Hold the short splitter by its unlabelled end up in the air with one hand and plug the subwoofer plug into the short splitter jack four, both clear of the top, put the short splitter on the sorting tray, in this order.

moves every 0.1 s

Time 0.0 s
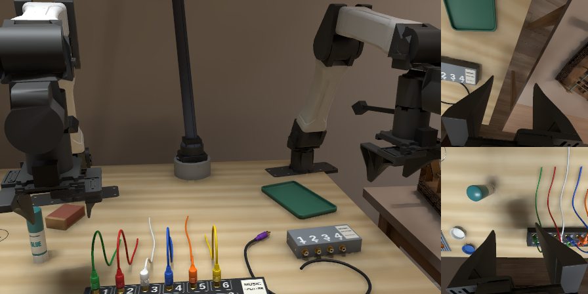C517 R441569383500600503595499530075 L582570428499600501595500530075

hold
R503499501500501499500 L495495500500505499500
R507497503499502499500 L487487500499512498500
R510496504498503498500 L482486498499517498500
R512495504497503498486 L480490493499519498500
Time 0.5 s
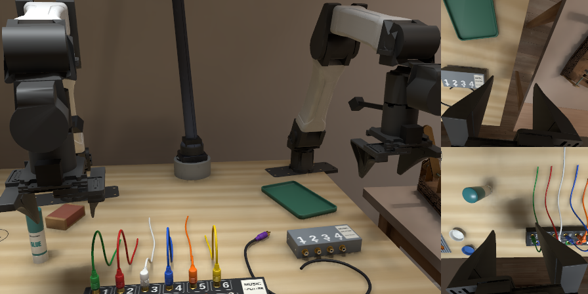C517 R443569384501600502596498527075 L577568428500600503599499515075

R513495504497504497500 L482494488498519498500
R514494503498504497481 L483496485497519497500
R514494503498504497500 L484499485498519497500
R514494503498504498487 L484503484499519497500
R515492502497505497500 L484505483500519498500
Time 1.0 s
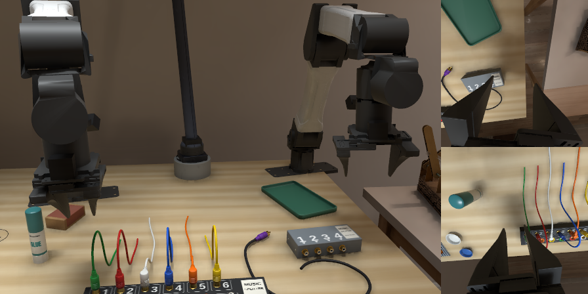C517 R449568386503600501598497521034 L568567421504600498599496484075

R515490501497505497500 L483504482499519498500
R514490501498504497500 L482504481498519497500
R513491504499504497500 L482504480498519497500
R513492506500504498500 L482505479498519497500
R513494507500505498500 L482505478498519497500
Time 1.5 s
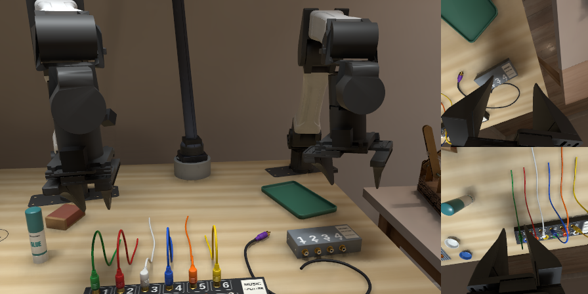C517 R454566387506600500599494515034 L561568414506600494590492457075

R513497506501505498500 L481506478497519497500
R513501506502505499500 L481507478497519497500
R512502505502504499500 L481507480498519497500
R513502505502504499500 L482507482499519497500
R513503505502504499500 L482508486501519497500
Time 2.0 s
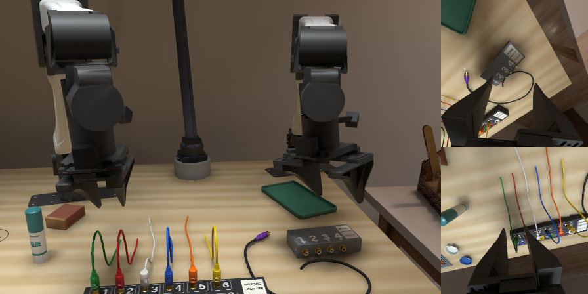C517 R460566390507600501600493506034 L551571405507599488570487430075

R513503505502504500500 L483509491503519496500
R512503504502504500500 L483510496505519496500
R511502503502504499500 L485510500507518495500
R511501502502504499500 L486511502508518495500
R511500502501503499500 L488513504509518495500
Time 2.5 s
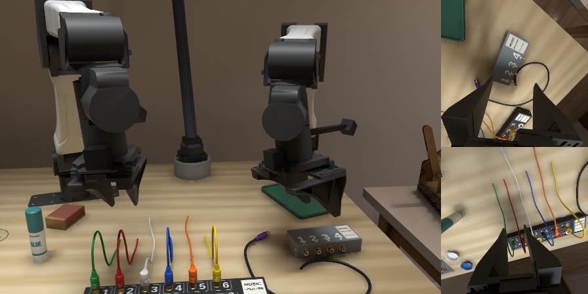C517 R464566391508600503600492500034 L543575404510599495545491411075

R511501502501503499500 L489517505509518496500
R511501501500503499500 L489523505508518496500
R509501500 L491522504506514497500
R507501499500501499500
hold
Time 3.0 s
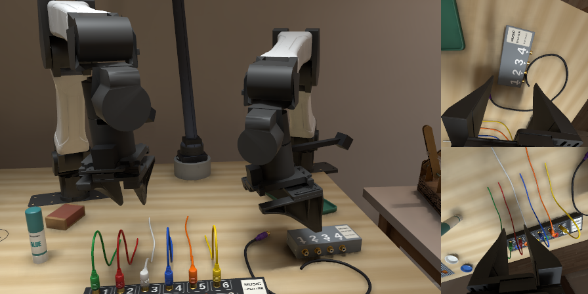C517 R467566392509600503600492497034 L539581405513599501526497404075

hold
L500508501502501499500
L498515503504501499500
L496523504505501500500
L495526504505501501500
L496524503
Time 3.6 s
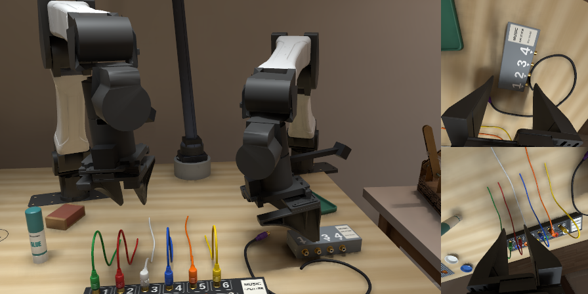C517 R467566392509600503600492497034 L539585406513599504526501403075

L497519502502501500500
L498516502502501500500
L498512502
hold
hold
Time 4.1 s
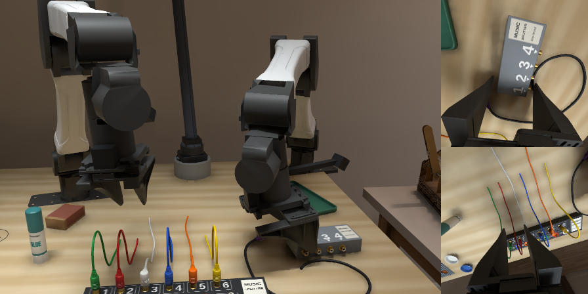C517 R467566392509600502600492497034 L538590406512599505526502403075

L499507502502501500460
L498507502502501500460
L498507502502501500460
L499507501501501500490
L499504501501501500490
L499488504500503497490
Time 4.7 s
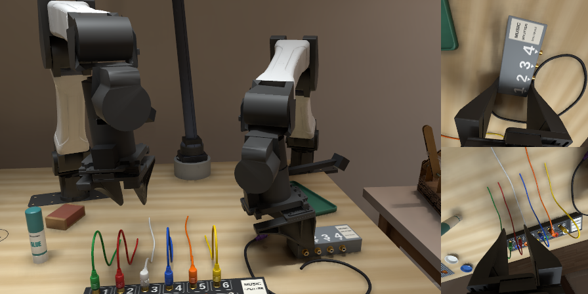C517 R467566392509600502600492497034 L538590407513599505526502403055

L499470507499507494500
L497463516499512492500
L494462522498516491500
L492467527498518491500
L492473528498518491500
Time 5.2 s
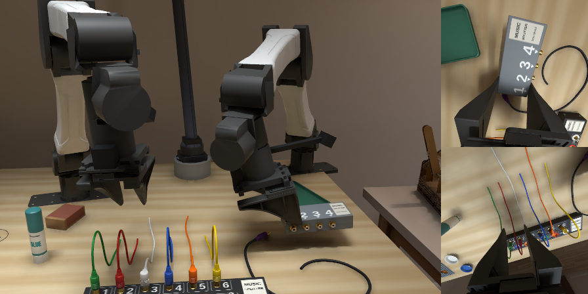C517 R467566392509600502600492497034 L535581415523597504507503400055

L495480528499518490500
R503501499500501499500 L496484528500519489500
R503499503500504499500 L495486527500519489500
R505498508501507499500 L493486525499519490500
R509498511502512498500 L493486522498518490500
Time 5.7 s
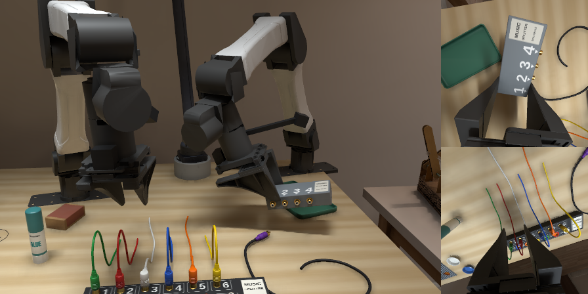C517 R467566393509600503599492492034 L530577429536593498478506403055

R517498510503517498500 L493487520497518490500
R528501507503519497500 L494489519497518490500
R538505506504519497500 L494490518498517491500
R546508509505517498500 L493491517498518491500
R551509512507516498500 L491491516497518491500
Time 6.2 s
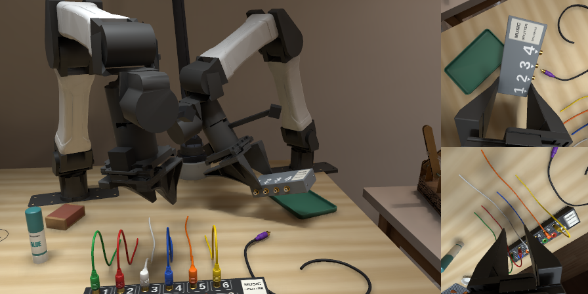C517 R481567397513599506592490463034 L525576440545588487453511412055

R555509517507516498500 L489491516497519490500
R556510521507515498500 L489491515497518491500
R556511522507515498500 L490491514497517491500
R554514521507515498500 L492492511497515491500
R550521520507515499500 L494494502497510493500
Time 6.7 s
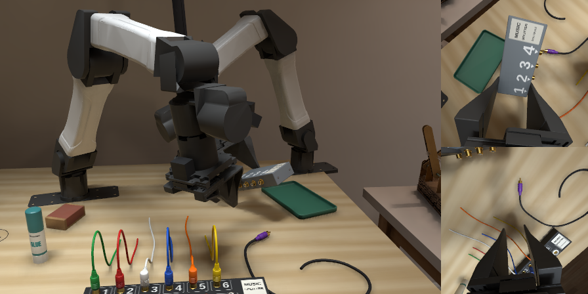C517 R504571405518598512581493441034 L519576448549583475434517427055

R545528520507514500500 L497496494497505496500
R536531517506512500500 L499496492497502497500
R526530513504509500500 L499496492
R514522509503505501500
hold
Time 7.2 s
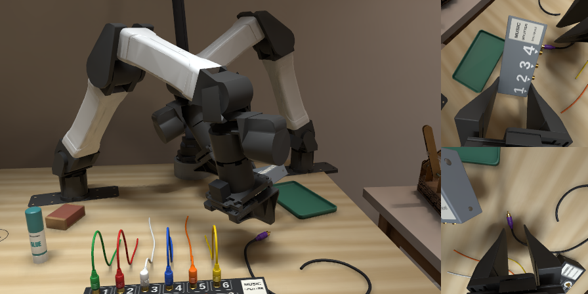C517 R522583412522596515567496426034 L517577448550582473431519430055

R501508504
hold
R500507503
R499511506499499501500
R497516508497497502500
R495523509497497504500
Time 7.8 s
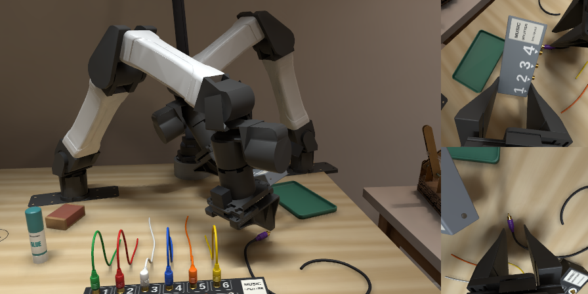C517 R522587414520597514568497427034 L517577448550582473431519430055

R497524506498498503500
R499521503
R499517502499499501500
R498513502500499502500
hold
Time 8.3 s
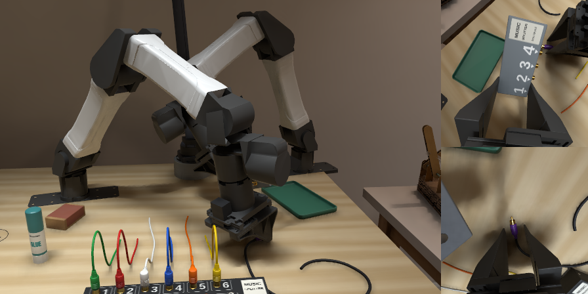C517 R521593415518598512569496428034 L517577448550582473431519430055

hold
hold
R498508502501499502466
hold
hold
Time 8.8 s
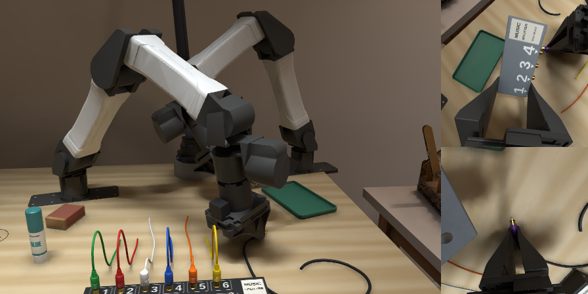C517 R520594416516598514570499428011 L517577448550582473431519430055

hold
hold
hold
R501497498499500499500 L504491492495501498500
R502478496498501497500 L509488490492501497500
R502458496497500494500 L514484487488500497500
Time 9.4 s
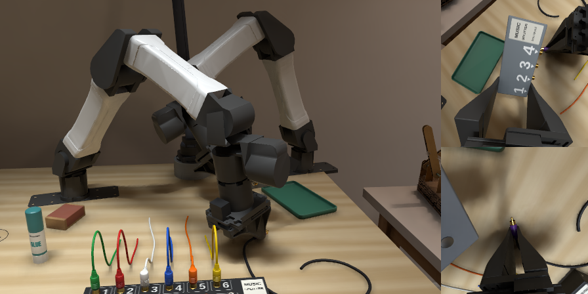C517 R520593415517598513569498428010 L517576447550581471431518430055

R500441496496500491500 L519480485486500496500
R498436498495500488500 L520478483485500496500
R495441500495499485500 L518479483486501496500
R493452502495498485500 L516481485487501496500
R491465503496498487500 L514482487489501496500
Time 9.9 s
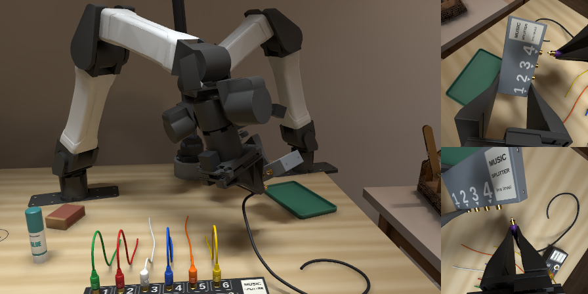C517 R519568415534594507568480429010 L524572441553574459432508427055

R494477503497499491500 L511484490491501496500
L508487493
R499493501499499497500 L505489495
hold
hold
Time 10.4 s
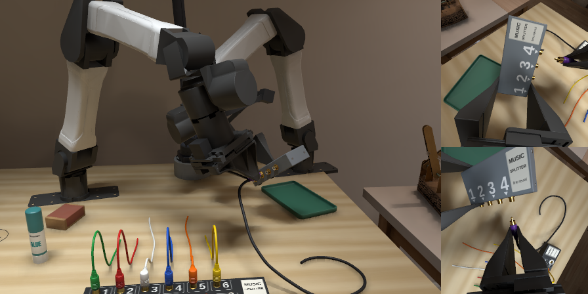C517 R517564416540591505567475431010 L526570440555571456432507427055

R508496504501501498500
R515498507502502498500
R516498506
R514499504500501499500
hold
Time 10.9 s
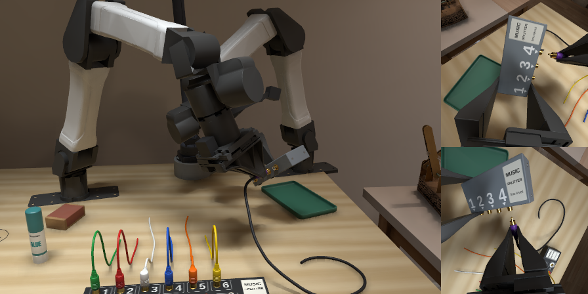C517 R521563418541591506565475429010 L526570440555571456432507427055

hold
hold
R505501500
R507501501
R508501501
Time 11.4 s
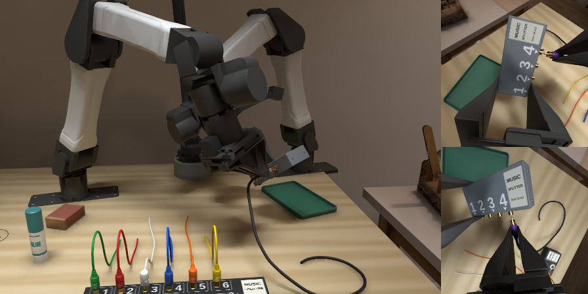C517 R522563419541591506565475429010 L526570440555571456432507427055

R507500502
R507499504
R507499505500500500500
R506499505
hold
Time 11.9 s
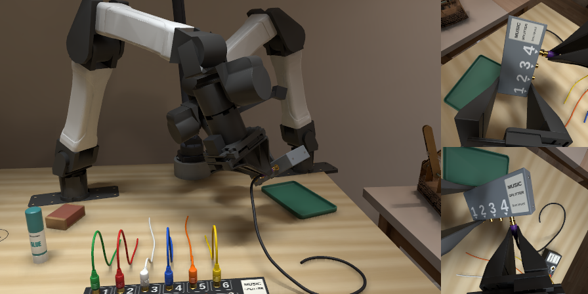C517 R524563420541591506565475428010 L527570440555571456432507427055

hold
hold
R512490515505495495500 L492490488493505500500
R520481527508491490500 L481489482491508502500
R527474539512488487500 L475487477489510503500
R534468550515484483500 L468484472487513504500
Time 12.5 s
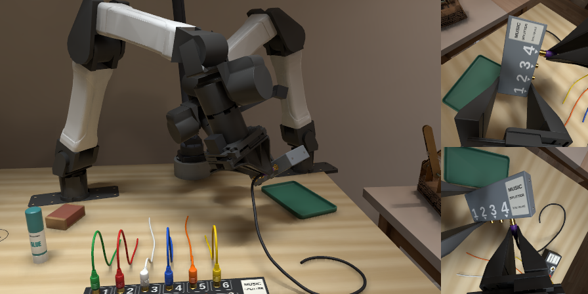C517 R524563421540591507566476429010 L525570440554571454431505427055

R540459561519481479500 L459481467485515506500
R545452570522479476500 L452479463483518507500
R547450573525478477500 L449478462482518508500
R548449575527478479500 L448478461481519508500
R548450573527479479500 L449479462
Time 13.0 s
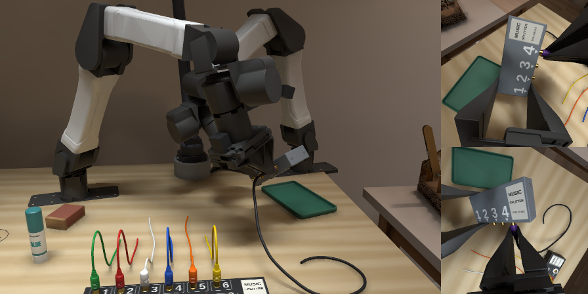C517 R525562422534593514568486429010 L525570439553571454431505428055

R546453569526481478500 L452480464482517508500
R541461557521485480500 L461482470485514506500
R533471543516489483500 L472486476488511504500
R524481530511493487500 L482488483491507502500
R515490517507496492500 L493490490494503500500
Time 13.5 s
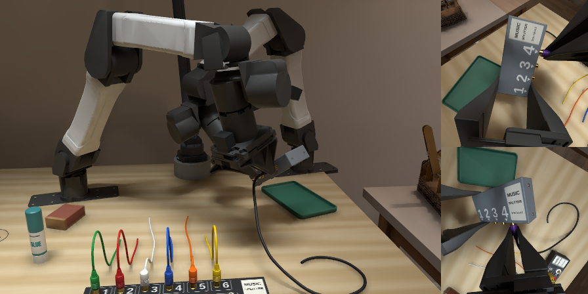C517 R525562422528594518569493428010 L525570439554571454431506428055

R505498504503500498500 L504491498497500498500
R495504493501502502500 L511492504499497497500
R498503496 L508492502
R503501503503500499500 L503492499497500498500
R503501503503500499500 L501492498
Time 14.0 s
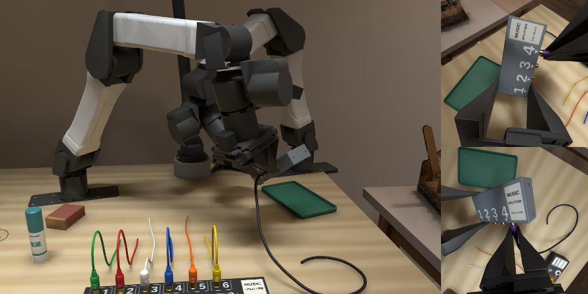C517 R525562421528594517569492428010 L527570440555570455432507427055

R502501502
hold
L502492497497501499500
hold
hold
R502501503503500499523
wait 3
R500500499501500500500
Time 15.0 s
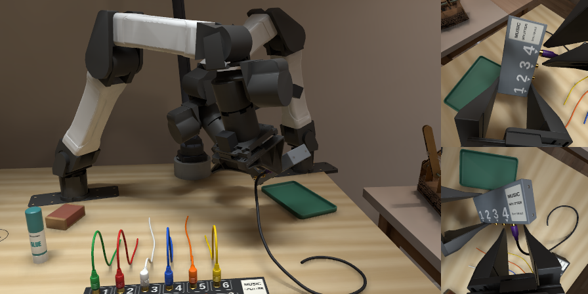C517 R525562422529594518569493428033 L527570440555571456432507427055

R496488488497499497500
R491476476493498494500 L502493499498501500500
R486471467489496493500 L507496507502503505500
R481473466487493493500 L512498515506504510500
R478479468486490494500 L516498521508505513500
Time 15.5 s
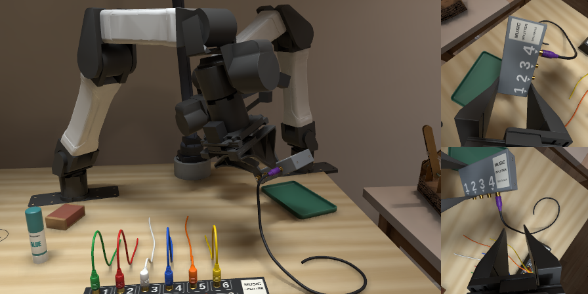C517 R521556411534594510572481433033 L529571443549577459430506429055

R477487470487489496500 L516499522509505513500
R479491475488490497500 L516502523509506512500
R482492480490492498500 L516504523509506512500
R488493487493496498500 L515506522509505512500
L515508521509505512500
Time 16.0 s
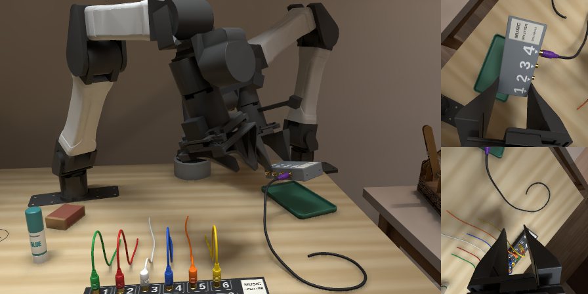C517 R512554401536593501580470448033 L536575457524594475423503437055

L515512521508505512500
L514515521508505512500
L511517517506504511500
L507517511504503508500
L504510504
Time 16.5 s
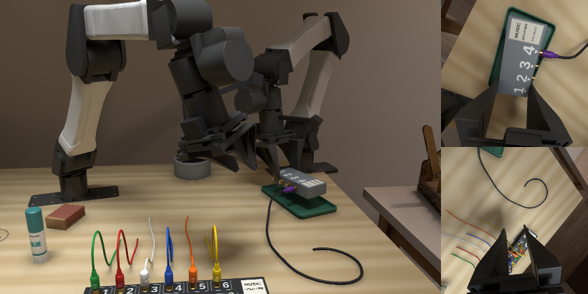C517 R512554401536593501580470448033 L541583467507599488418499442055

L501503499499500502500
hold
L500498495497500501500
hold
hold
